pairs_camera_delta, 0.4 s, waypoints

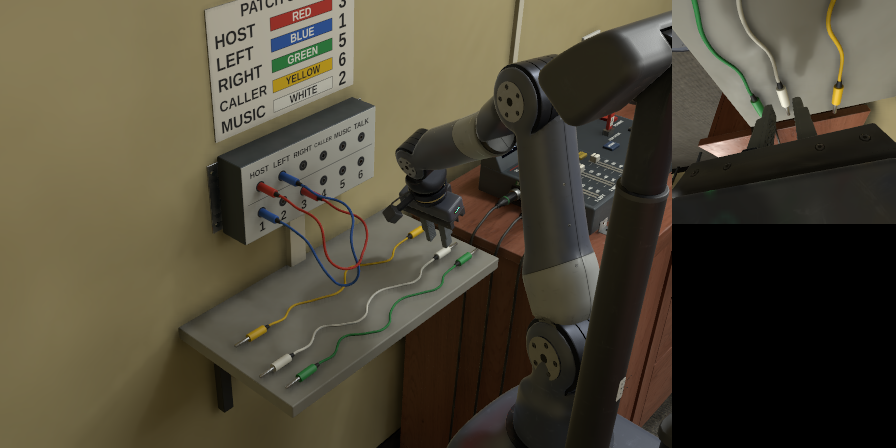R 195 25 1650, 22 65 73, -77 -34 54, 25. Camera 953, 0 -85 -53

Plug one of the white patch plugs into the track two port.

position x=+9 y=+5 z=+13 rotation rx=+0.4 ry=+2.8 rz=+1.4
